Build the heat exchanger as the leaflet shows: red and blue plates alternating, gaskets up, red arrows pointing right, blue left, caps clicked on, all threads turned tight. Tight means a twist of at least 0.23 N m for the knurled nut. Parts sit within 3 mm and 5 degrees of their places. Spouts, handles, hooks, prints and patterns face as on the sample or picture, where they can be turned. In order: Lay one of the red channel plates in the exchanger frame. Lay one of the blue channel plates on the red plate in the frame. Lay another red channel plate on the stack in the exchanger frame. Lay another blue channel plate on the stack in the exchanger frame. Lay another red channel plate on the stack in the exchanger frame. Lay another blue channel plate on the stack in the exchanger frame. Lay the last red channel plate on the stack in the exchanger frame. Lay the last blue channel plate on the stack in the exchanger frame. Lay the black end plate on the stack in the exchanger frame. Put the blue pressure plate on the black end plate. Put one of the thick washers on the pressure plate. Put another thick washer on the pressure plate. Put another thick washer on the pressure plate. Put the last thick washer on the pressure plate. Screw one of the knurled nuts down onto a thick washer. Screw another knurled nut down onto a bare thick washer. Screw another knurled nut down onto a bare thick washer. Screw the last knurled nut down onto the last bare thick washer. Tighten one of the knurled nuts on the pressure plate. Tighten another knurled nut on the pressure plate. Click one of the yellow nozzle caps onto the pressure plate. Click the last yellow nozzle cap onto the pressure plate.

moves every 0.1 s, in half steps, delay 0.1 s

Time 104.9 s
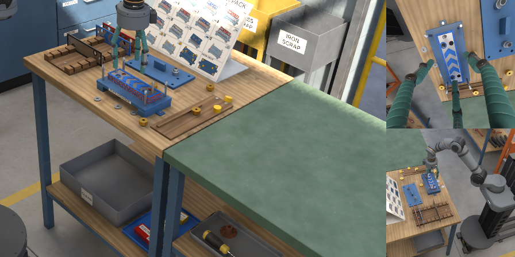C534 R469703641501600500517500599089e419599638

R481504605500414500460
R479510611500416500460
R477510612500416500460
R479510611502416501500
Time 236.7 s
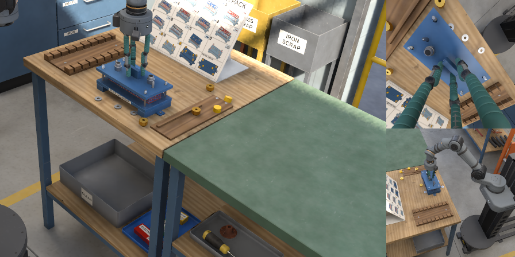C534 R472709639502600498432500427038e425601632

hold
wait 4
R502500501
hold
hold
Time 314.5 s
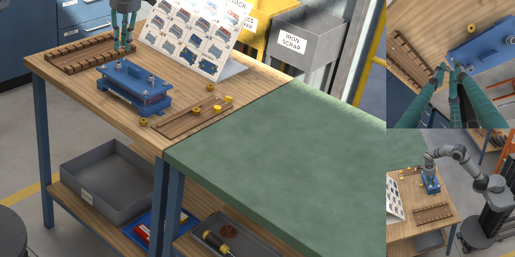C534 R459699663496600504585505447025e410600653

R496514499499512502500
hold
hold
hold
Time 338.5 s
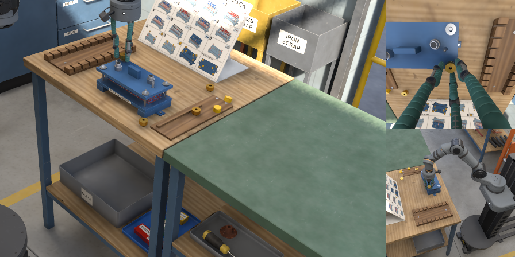C534 R461709663501600500400501500035e419599643

R500500500500386500500
R500500500500390500500
R500500500500408500500
R500500500500438500487
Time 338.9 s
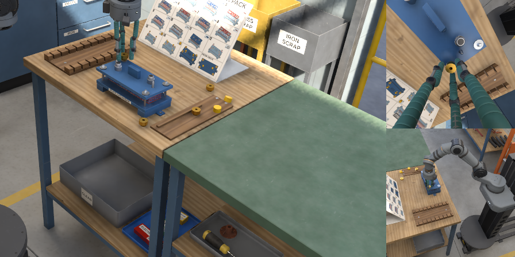C534 R461709663500600500444500417035e419600641

R500500500500490500500
R500500500500540500500
R500500500500580500500
R501500502502604501500e501500498
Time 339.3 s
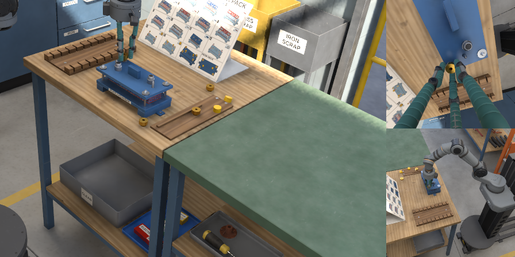C534 R461709663500600500455500411027e419600641

R501500502502614501500
R501500502500616500493
R501500502500616500504
R501500504501616498500
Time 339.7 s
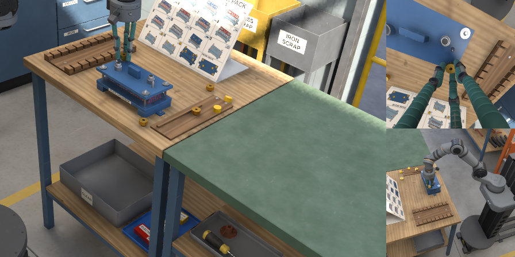C534 R461709663500600500407500463026e419600642

R501500502501616498500
R501500502500616500500
R501500502500614500500
R501500502501614498500
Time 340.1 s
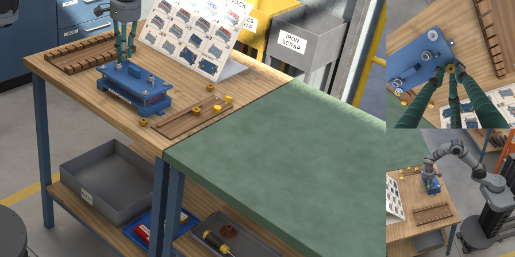C534 R461709663500600500418500558026e419599644

R501500502501616498500
R501500502500616500500
R501500502500616500500
R501500502499616498500
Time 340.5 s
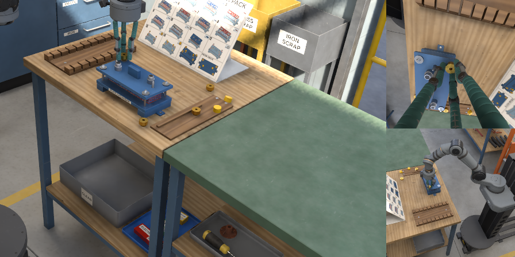C534 R461709663500600500481500598026e419599646

R501500502499616498500
R501500502501616498500
R502500501501616498500
R502500501500614500500
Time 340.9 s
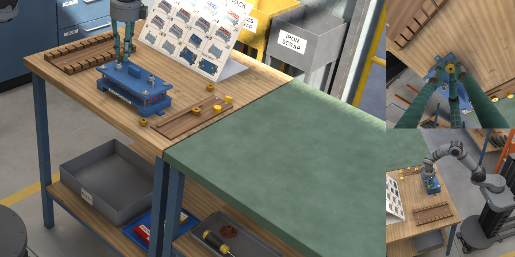C534 R461709663499600500572500569026e418599648

R502500501498614499500
R502500501498616499500e499500504
R502500501498616499500
R500500500498616499500
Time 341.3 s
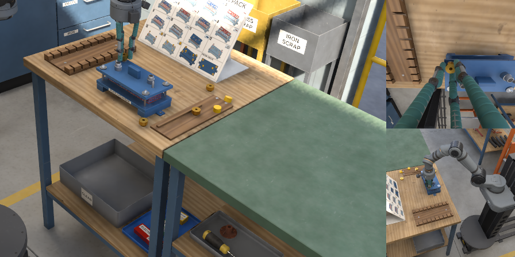C534 R461709663499600500600501501026e418599649

R500500500498616499500
R499500502498612499500
R499500502498592499500
R499500502498566499500
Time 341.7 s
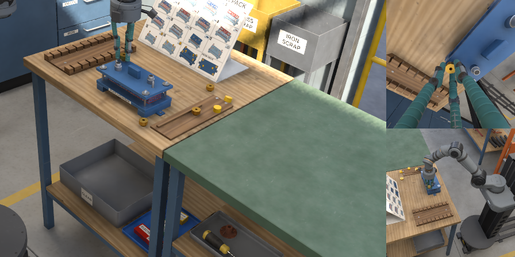C534 R461709663500600501556501417026e416600651

R499500502500534500500
R499500502500510500500
hold
hold
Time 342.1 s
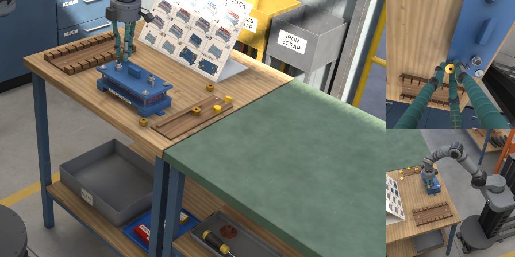C534 R461709663500600500528500404026e416600652

R499500502500500500510
R499500502500500500509
hold
hold
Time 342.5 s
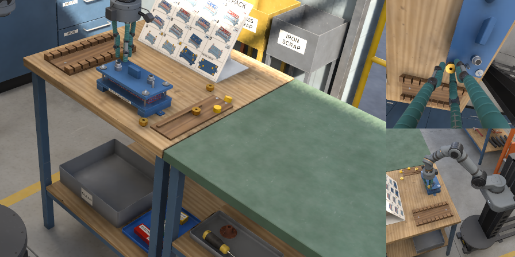C534 R461709663500600500527500404030e416600652

hold
hold
R500490500
R501478498500496500500
R502462494500488500500
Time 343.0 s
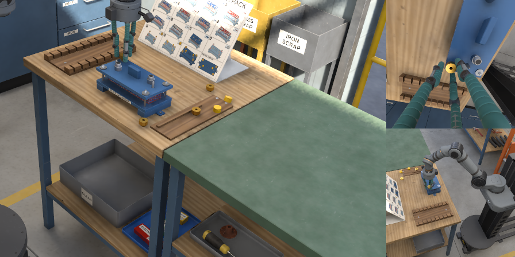C534 R461708664500600500528500404035e416599652

R505452485500478500500
R513454464500460500500
R520464441499442502507
R528482414499432502500
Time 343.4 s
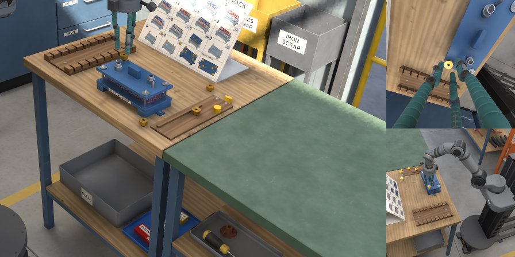C534 R462699660500600500545500411036e413596648

R534500395500426500500
R537508386502422501500
R540508382500420500500
R538510382500420500500
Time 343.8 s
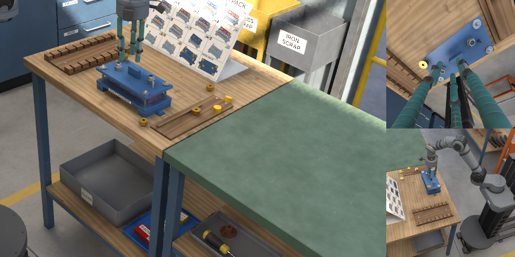C534 R468697642500600500581500441043e418596634

R537510384500420500500
R536512388500420500500
R534518395500420500500
R527534416500422500500
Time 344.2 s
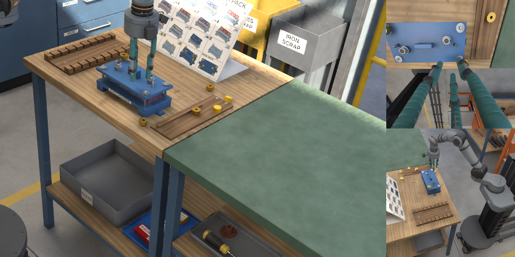C534 R478699613499600500600501506043e425601617

R520550439501422498500
R512566466501424498500
R505576485500430500500
R501570496498442499500
